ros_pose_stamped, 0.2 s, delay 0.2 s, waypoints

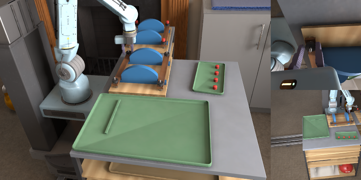R 327 181 58, 0 0 -100, 98 18 0, 33. Base. Camera 638 -971 654, -21 79 -58, 98 21 -6
pose: {position: {x: 0.3272, y: 0.1808, z: 0.0579}, orientation: {x: -0.642, y: -0.767, z: 0.001, w: 0.001}}
gripper: {position: 0.0330}
base: {forward: 0.0000, left: 0.0000, turn_left: 0.000}

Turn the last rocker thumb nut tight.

pose: {position: {x: 0.3288, y: 0.1808, z: 0.0764}, orientation: {x: -0.636, y: -0.772, z: 0.001, w: 0.001}}
base: {forward: 0.0001, left: 0.0001, turn_left: 0.000}
